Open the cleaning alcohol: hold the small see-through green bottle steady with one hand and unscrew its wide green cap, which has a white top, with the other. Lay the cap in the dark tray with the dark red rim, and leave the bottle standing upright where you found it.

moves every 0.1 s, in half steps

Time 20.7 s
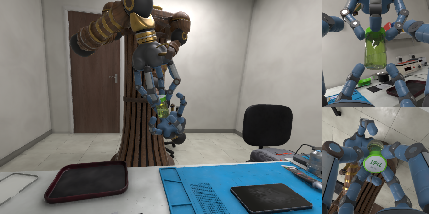C511 R500517379525594523405519526038t500471678i529500678m500529678r471500678e406467434 L504531384468438428434460564103t500577679i583500679m500454679r454500679e486512507

R465424512524498478500e477490498 L481418519470514493500t500488500i488500500
R467430511522500479500 L483422518471514495500t500488500i488500500
R476440510520500483500 L485434514475514494500t500488500i488500500
R482454509517500485500e489484493 L490448511481512496500t500488500i488500500
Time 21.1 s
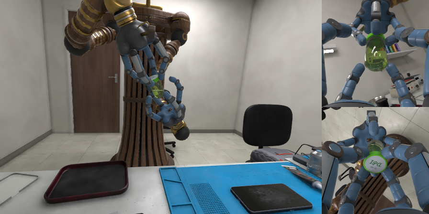C511 R492501381540584537409531529038t500471678i529500678m500529678r471500678e400466434 L499514388458427447440478577087t500561679i568500679m500454679r454500679e487510503

R491470508511500491500e487478491 L494464509487508499500t500488500i488500500
R492480505507500496500e493480493 L498478508493504500500t500495500i488500500
Re501488494 Lt500495500i488500500e514502496
R499496503502500499500 L500496504t500497499i498500499m500503499r503500499
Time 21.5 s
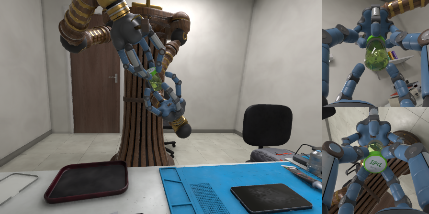C511 R490495382545578543411534531038t500471678i529500678m500529678r471500678e397463434 L497507389454424455443486581075t500549679i552500679m500454679r454500679e487510502

Lt500489497i490500497m500514496r514500496
L501498502t500499500i496500500m500499500r499500500
R502498503 Lt500501501i497500501m500496501r496500501
Lt500503501i502500501m500495501r495500501
